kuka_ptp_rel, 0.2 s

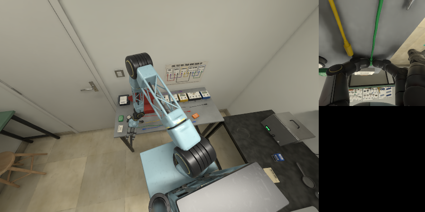R joints -13 64 7 115 102 24 101, 543 315 9, -4 51 -86, -99 9 9, 4, tips 0 -17 158, 30 105 172, 0 11 160, -30 105 172. Torso joints 683. Camera 10 179 1025, 56 -20 -80, -34 -94 0

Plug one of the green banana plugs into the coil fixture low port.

PTP_REL {A1 0.13, A2 -0.73, A3 0.16, A4 0.45, A5 -0.55, A6 -0.16, A7 0.62}
GRIP(0.0)
SET_index({index_x 0.0, index_y -3.9, index_z 1.6})
SET_ring({ring_x 0.0, ring_y -3.9, ring_z 1.6})
